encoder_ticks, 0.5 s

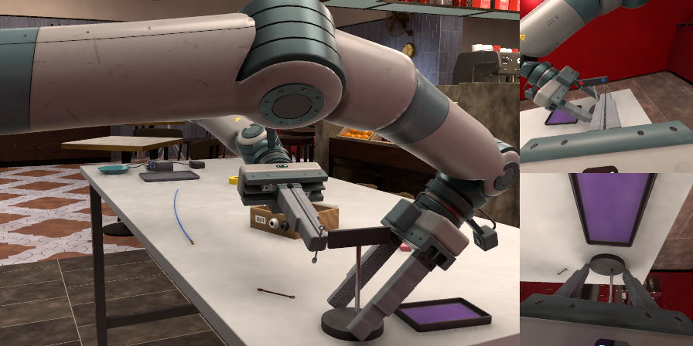R joints 99 19 -132 51 -36 103 -151, 620 -236 20, -66 10 -74, -15 -99 0, 79. L joints 93 20 -107 99 -31 12 118, 592 -190 109, 1 -92 -38, -100 -2 0, 1. Torso joints 626. Camera 314 -841 304, 29 94 -15, 96 -29 0
3172,2262,546,2628,1635,3225,330,79,3108,2278,831,3169,1690,2188,3394,1,626

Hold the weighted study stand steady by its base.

3173,2262,546,2629,1635,3224,331,64,3100,2275,837,3167,1688,2184,3388,0,626
